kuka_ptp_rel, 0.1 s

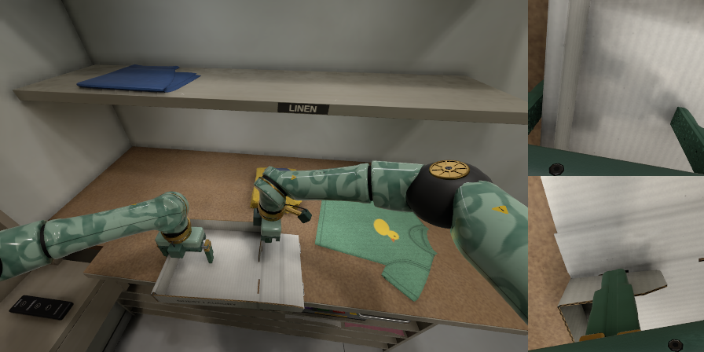R joints 92 1 -113 72 -108 75 -45, 489 29 60, 1 5 -100, -100 -8 -1, 0. L joints 60 50 -78 104 92 -94 84, 432 253 14, 0 -1 -100, 3 -100 1, 109. Torso joints 337. Base. Head 6 40. Camera 150 9 583, 76 7 -64, 10 -100 0

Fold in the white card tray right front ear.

R: PTP_REL {A1 0.42, A2 0.61, A3 -0.09, A4 0.96, A5 0.14, A6 0.07, A7 -0.96}
R: GRIP(2.4)
L: GRIP(110.0)
